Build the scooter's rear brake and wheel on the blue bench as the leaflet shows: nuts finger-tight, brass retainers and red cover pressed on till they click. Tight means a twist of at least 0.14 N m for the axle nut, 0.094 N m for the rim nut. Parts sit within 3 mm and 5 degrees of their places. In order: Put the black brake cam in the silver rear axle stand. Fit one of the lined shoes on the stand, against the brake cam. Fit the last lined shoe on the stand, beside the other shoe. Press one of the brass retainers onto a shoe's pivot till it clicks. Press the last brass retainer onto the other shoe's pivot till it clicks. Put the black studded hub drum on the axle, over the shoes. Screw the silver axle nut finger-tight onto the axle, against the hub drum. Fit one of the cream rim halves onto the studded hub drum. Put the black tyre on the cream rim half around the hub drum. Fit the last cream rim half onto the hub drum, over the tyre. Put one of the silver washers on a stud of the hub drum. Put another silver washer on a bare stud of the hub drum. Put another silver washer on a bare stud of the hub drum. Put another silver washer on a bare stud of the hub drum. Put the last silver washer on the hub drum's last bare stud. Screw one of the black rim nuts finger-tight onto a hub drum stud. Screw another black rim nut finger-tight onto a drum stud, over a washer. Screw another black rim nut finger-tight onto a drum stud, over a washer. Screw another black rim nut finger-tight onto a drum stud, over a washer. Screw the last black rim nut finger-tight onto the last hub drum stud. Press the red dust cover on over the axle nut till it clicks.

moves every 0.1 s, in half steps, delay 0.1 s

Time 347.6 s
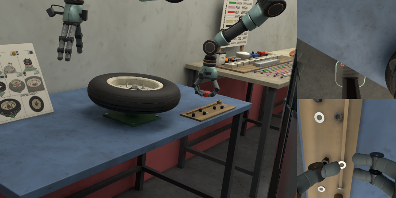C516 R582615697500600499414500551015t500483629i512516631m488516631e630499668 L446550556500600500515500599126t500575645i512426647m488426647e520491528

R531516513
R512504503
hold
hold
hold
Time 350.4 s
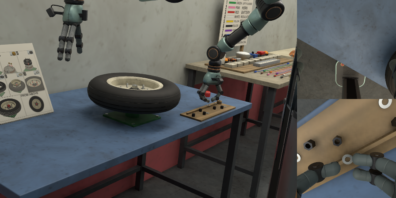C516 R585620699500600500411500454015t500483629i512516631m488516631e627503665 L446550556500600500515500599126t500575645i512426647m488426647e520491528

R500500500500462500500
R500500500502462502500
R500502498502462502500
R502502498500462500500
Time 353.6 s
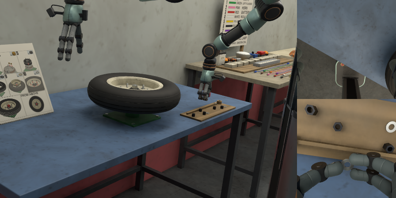C516 R574614695500600501453501412008t500487629i512512631m488512631e627502666 L446550556500600500515500599126t500575645i512426647m488426647e520491528

R414432458500512500500
R414432458498512500500
R417434460498512500500
R415436462500512500500
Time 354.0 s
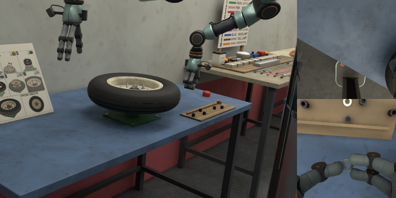C516 R556600687500600500446500416008t500487629i512512631m488512631e623502668 L446550556500600500515500599126t500575645i512426647m488426647e520491528

R413434460500512502500
R412440457500512502500
R412448457500512500500
R404464455500512500500
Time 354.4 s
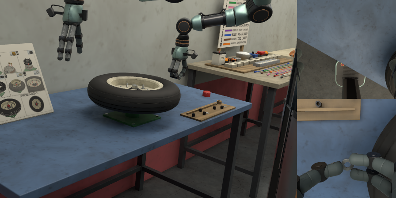C516 R538588679500600500438500421008t500487629i512512631m488512631e614508665 L446550556500600500515500599126t500575645i512426647m488426647e521491528

R398480452500512500500
R398494450500512500500
R398498450500512500500
R398500452500510500500
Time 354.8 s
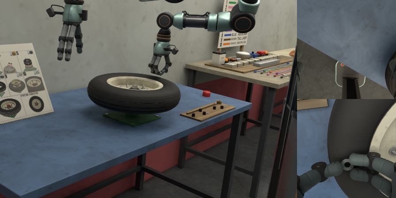C516 R516586669500600500432500427008t500487629i512512631m488512631e594518652 L446550556500600500515500599126t500575645i512426647m488426647e521491528

R398500452500510500500
R400506452502512500500
R404510453502512502500
R421510460502510502500
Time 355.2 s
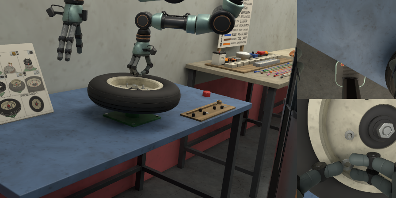C516 R495588660500600500426500433008t500487629i512512631m488512631e572519640 L446550556500600500515500599126t500575645i512426647m488426647e521491528

R443508470
R471504485500504500500
R492498495
hold
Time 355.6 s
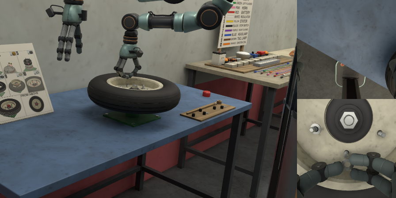C516 R487589656501600500424500435008t500487629i512512631m488512631e563516636 L445550556500600500515500599126t500575645i512426647m488426647e521492528

hold
hold
hold
R502508498
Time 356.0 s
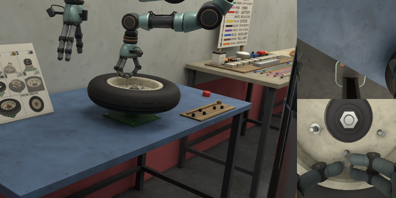C516 R487589656500600500424500435008t500487629i512512631m488512631e563516636 L446550556500600500515500599126t500575645i512426647m488426647e521491528

R504516498
R506520499
R504518498
R504516498
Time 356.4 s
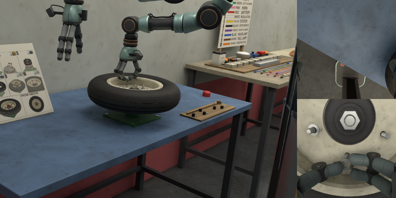C516 R488594656500600500424500435008t500487629i512512631m488512631e563516636 L446550556500600500515500599126t500575645i512426647m488426647e521492528

R502510498
R502508498
R502508498
R502510498
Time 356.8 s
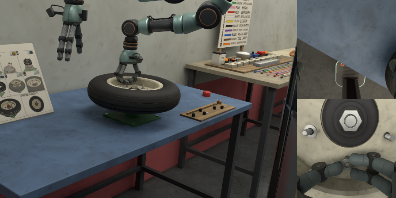C516 R488596656500600500424500435008t500487629i512512631m488512631e562515635 L446550556500600500515500599126t500575645i512426647m488426647e521492528

R502510498
R502510498
R502510498
hold
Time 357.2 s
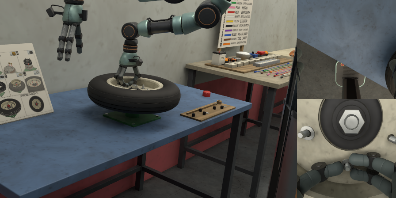C516 R488599656500600500424500435008t500487629i512512631m488512631e561515635 L446550556500600500515500599126t500575645i512426647m488426647e521492528

R502500498t500504498m500497499
Rt500501499i500499499m500499499
Rt500499500i500501500m500501500
Rt500498500i500502500m500502500
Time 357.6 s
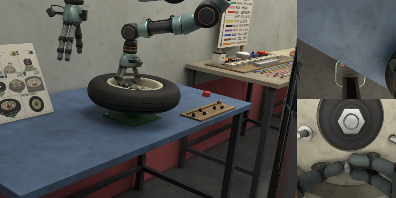C516 R488599656500600500424500435008t500487629i512512631m488512630e560515635 L446550556500600500515500599126t500575645i512426647m488426647e521492528

Rt500496500i500504500m500504500
Ri500504500
hold
hold
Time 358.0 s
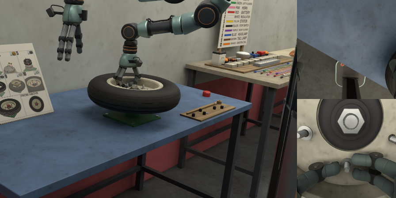C516 R488599656500600500424500435016t500483629i512516631m488516631e560515635 L446550556500600500515500599126t500575645i512426647m488426647e521492528

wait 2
R504494500
R504488500
R506472499
R512458501500506502500
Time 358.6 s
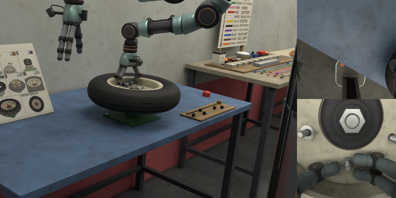C516 R488597656500600500424500435016t500483629i512516631m488516631e562515635 L446550556500600500515500599126t500575645i512426647m488426647e521492528

R541450516500532502500
R575454531500560500500
R597462539500574500500
R604472544500578500500
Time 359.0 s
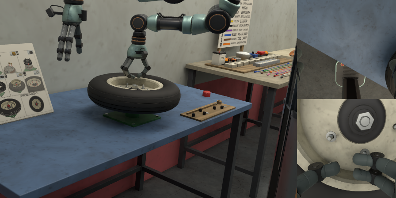C516 R500588662499600501406499465016t500483629i512516631m488516631e578520642 L446550556500600500515500599126t500575645i512426647m488426647e521492528

R606486544498578500500
R606494544498578500500
R608498544498580498500
R604500542500578498500
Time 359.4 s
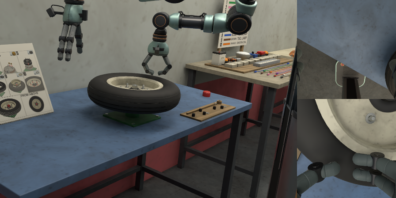C516 R522586671499600500402499520016t500483629i512516631m488516631e600517655 L446550556500600500515500599126t500575645i512426647m488426647e521491528

R606510544500580500500
R604522542500580500500
R599532540498578500500
R597540539500578500500
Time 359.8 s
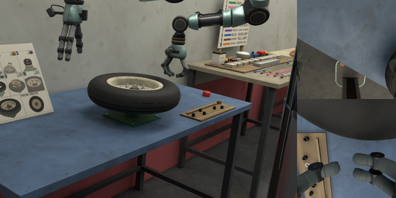C516 R543591681500600500428500569016t500483629i512516631m488516631e617506667 L446550556500600500515500599126t500575645i512426647m488426647e521491528

R599542542500578500500
R599542540500576500500
R597542539500576502500
R597542539500578502500
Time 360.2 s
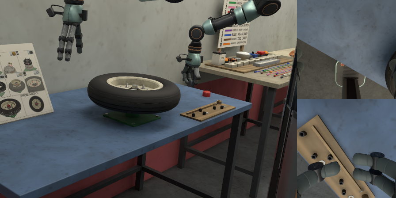C516 R563600689500600500476500597016t500483629i512516631m488516631e627496672 L446550556500600500515500599126t500575645i512426647m488426647e521491528

R599542540500578500500
R597542539500576500500
R597542541500576500500
R599542542500578500500
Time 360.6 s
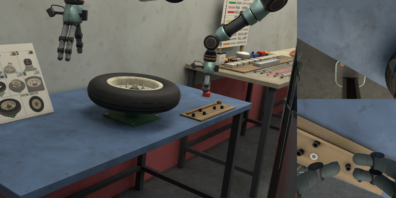C516 R583609698499600500531501595016t500483629i512516631m488516631e632493672 L446550556500600500515500599126t500575645i512426647m488426647e520491528

R597542539502576500500
R595540537502574500500
R580534530500564500500
R562526524500548500500
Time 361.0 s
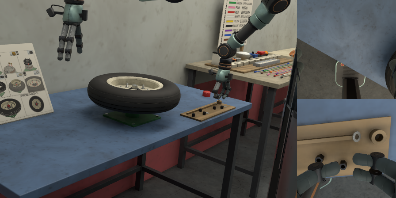C516 R602618706499600500574501567016t500483629i512516631m488516631e633496669 L446550556500600500515500599126t500575645i512426647m488426647e520491528

R535514511500526500500
R512502503502510500500
hold
hold
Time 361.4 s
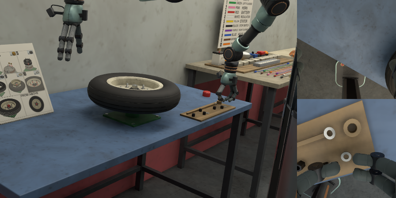C516 R606620708499600500582501557016t500483629i512516631m488516631e632497668 L446550556500600500515500599126t500575645i512426647m488426647e520491528

R502512498500498498500
R502526498
R500530498500498498500
R500524498
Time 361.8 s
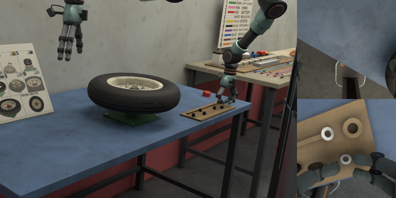C516 R606624708500600500581500558016t500483629i512516631m488516631e628502665 L446550556500600500515500599126t500575645i512426647m488426647e520491528

R500516498
hold
R502500498
Rt500505500i500496500m500496500
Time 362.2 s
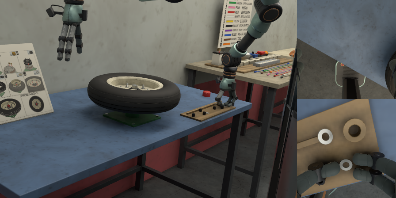C516 R606627708501600500581499558016t500483629i512516631m488516631e626504664 L446550556500600500515500599126t500575645i512426647m488426647e520491528

Rt500506500i500495500m500495500
R500498498500502500500i500495500
Rt500504500i500495500m500495500
Rt500499500i500499500m500499500
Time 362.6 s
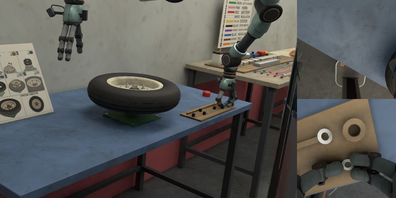C516 R606627708501600500582499558008t500487630i512512631m488512631e626504664 L446550556500600500515500599126t500575645i512426647m488426647e520491528

Rt500501498i500498498m500498498
Rt500503497i500497497m500497497
Rt500504497i500497498m500497498
Rt500505497i500496498m500496498
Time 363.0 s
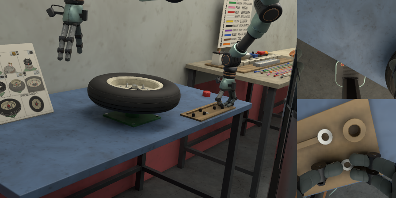C516 R606627708501600500582499558008t500487629i512512630m488512630e625505664 L446550556500600500515500599126t500575645i512426647m488426647e520491528

hold
hold
R502490498
R500482498
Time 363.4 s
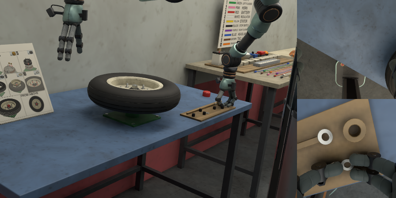C516 R606626708501600500582499558008t500487629i512512630m488512630e626504664 L446550556500600500515500599126t500575645i512426647m488426647e520491528

R493470493500496500500
R479462486500494500500
R453454471500486500500
R428452455500480500500
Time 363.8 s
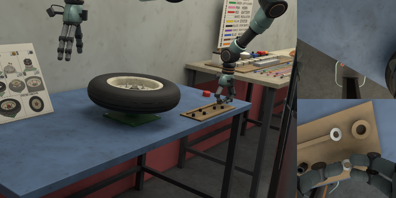C516 R601620706501600500579499562008t500487629i512512630m488512630e632498668 L446550556500600500515500599126t500575645i512426647m488426647e520491528

R411450447500476500500
R410450449500476500500
R412450449498476500500
R410450449498476500500
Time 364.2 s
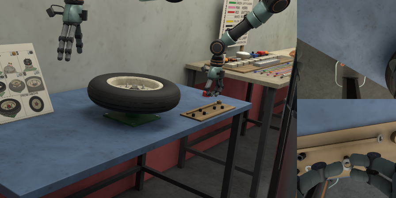C516 R583610695501600501567499574008t500487629i512512630m488512630e633494670 L446550556500600500515500599126t500575645i512426647m488426647e520491528

R411450447498476502500
R413452447500476502500
R411452447500476500500
R409450447500476500500
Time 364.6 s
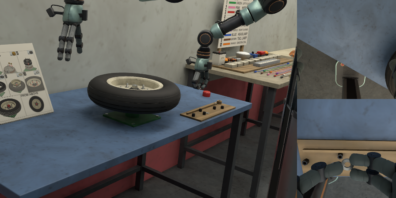C516 R564600685501600501553499585008t500487629i512512630m488512630e629497670 L446550556500600500515500599126t500575645i512426647m488426647e520491528

R410450449500476500500
R410450449500476500500
R412454449500476500500
R409456447500476500500
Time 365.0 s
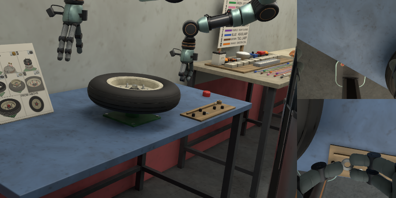C516 R545590675501600501538499593008t500487629i512512630m488512630e620506665 L446550556500600500515500599126t500575645i512426647m488426647e521491528

R407470445500476500500
R405484443500476500500
R401494442500476500500
R401498442500476500500
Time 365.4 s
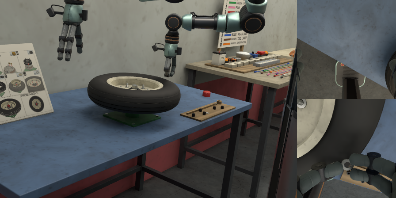C516 R525586664501600501521499598008t500487629i512512630m488512630e603519651 L446550556500600500515500599126t500575645i512426647m488426647e521491528

R401502442500476500500
R405504443500476500500
R403504443500476500500
R403506443500476500500
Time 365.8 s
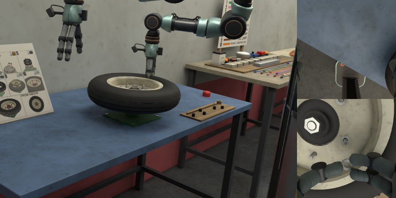C516 R505588652501600500504500600008t500487629i512512630m488512630e582523636 L446550556500600500515500599126t500575645i512426647m488426647e521491528

R403508445502476502500
R407508447502476502500
R424504455500480502500
R445502467500486502500
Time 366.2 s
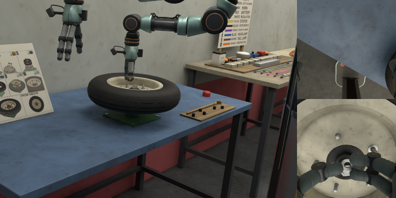C516 R486589642501600500488500599008t500487629i512512630m488512630e563518626 L445550556500600500515500599126t500575645i512426647m488426647e521491528

R472500481500492502500
hold
hold
hold
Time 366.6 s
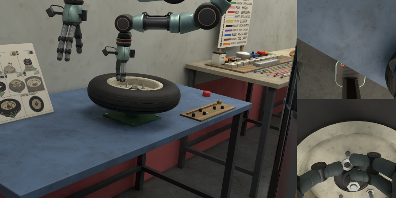C516 R482590639500600500484500599008t500487629i512512630m488512630e559516625 L446550556500600500515500599126t500575645i512426647m488426647e521492528

hold
hold
hold
R502498500
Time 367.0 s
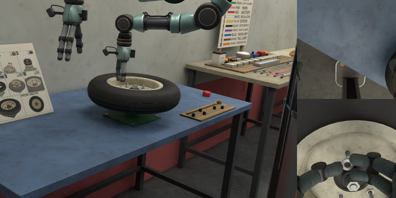C516 R482590639500600500484500599008t500487629i512512630m488512630e559516625 L446550556500600500515500599126t500575645i512426647m488426647e521491528

R502498502
hold
hold
R502498498
R502502498
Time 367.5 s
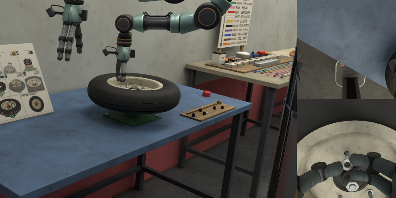C516 R482590640500600500484500599008t500487629i512512630m488512630e559516625 L446550556500600500515500599126t500575645i512426647m488426647e521492528

R502510498
R502514498
R502516498
R502514498
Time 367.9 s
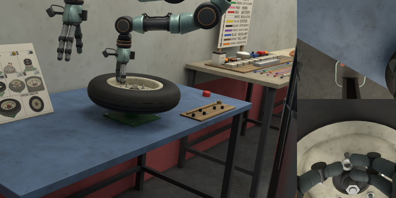C516 R482592640500600500484500599008t500487629i512512630m488512630e558516625 L446550556500600500515500599126t500575645i512426647m488426647e521492528

R504512498
R502510498
R502508498
R502508500
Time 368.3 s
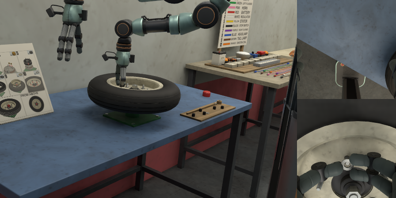C516 R482596640500600500484500599008t500487629i512512630m488512630e557515625 L446550556500600500515500599126t500575645i512426647m488426647e521492528

R502510500
R502510500
R502510498
R502508498
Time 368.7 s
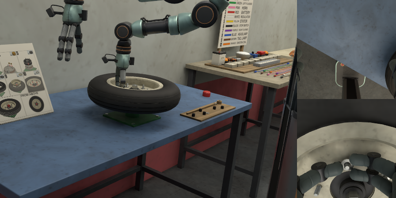C516 R482598640500600500484500599008t500487629i512512630m488512630e556514626 L446550556500600500515500599126t500575645i512426647m488426647e521492528

hold
R502498498500502500500t500503498i500498499m500498499
Rt500501500i500499500m500499500
Rt500498500i500502500m500502500
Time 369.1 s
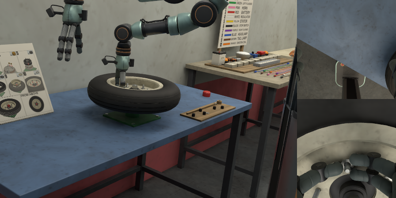C516 R482599640500600500485500599008t500487629i512512630m488512630e556514626 L446550556500600500515500599126t500575645i512426647m488426647e521492528

Rt500497500i500503500m500503500
Rt500496500i500504500m500504500
hold
hold
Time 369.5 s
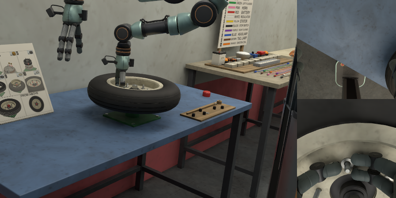C516 R482599640500600500485500599016t500483629i512516630m488515630e556514625 L446550556500600500515500599126t500575645i512426647m488426647e521492528

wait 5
R504496498
hold
hold
hold
R502494498
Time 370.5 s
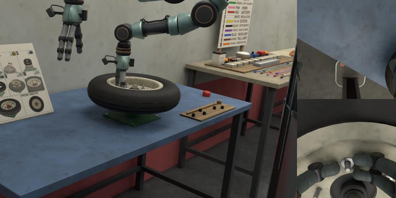C516 R482599640500600500485500599016t500483629i512516630m488516630e556514625 L446550556500600500515500599126t500575645i512426647m488426647e521492528

R504488498
R506474499
R512462501500502500500
R537458512500514500500
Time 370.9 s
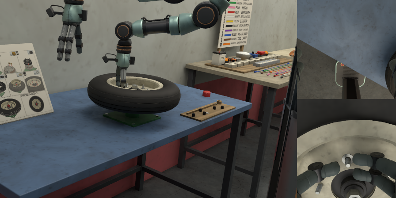C516 R482594640500600500486500599016t500483629i512516630m488516630e559516625 L446550556500600500515500599126t500575645i512426647m488426647e521492528

R568466523500528500500
R588474528500536500500
R593478531500538500500
R595482531500538500500
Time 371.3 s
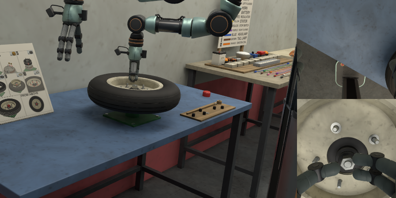C516 R498589645500600500508500600016t500483629i512516630m488516630e577523630 L446550556500600500515500599126t500575645i512426647m488426647e521492528

R593484531500538500500
R595486531500540498500
R596488529500538498500
R597492531500538500500
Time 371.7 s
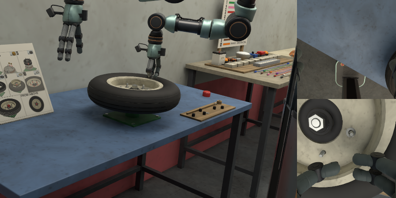C516 R517586652500600501535499594016t500483629i512516630m488516630e596524639 L446550556500600500515500599126t500575645i512426647m488426647e521491528

R595496531500538500500
R595498531500538500500
R594500529500538500500
R594506529498538500500
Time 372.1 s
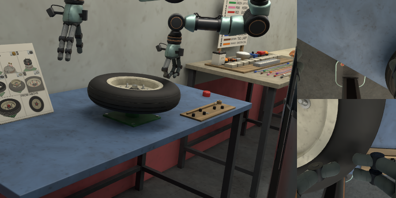C516 R537586659500600501559499580016t500483629i512516630m488516630e616516652 L446550556500600500515500599126t500575645i512426647m488426647e521491528

R590514529498538500500
R588532528500538500500
R580548526500538500500
R572558523500538500500
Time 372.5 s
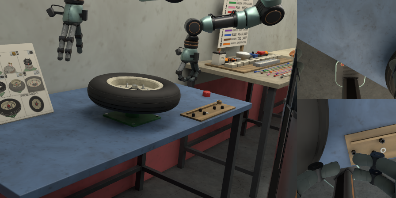C516 R555592665500600500579500562016t500483629i512516630m488516630e629505661 L446550556500600500515500599126t500575645i512426647m488426647e520491528

R568564523500538500500
R568568521500538500500
R568568521502538500500
R570568521502538500500
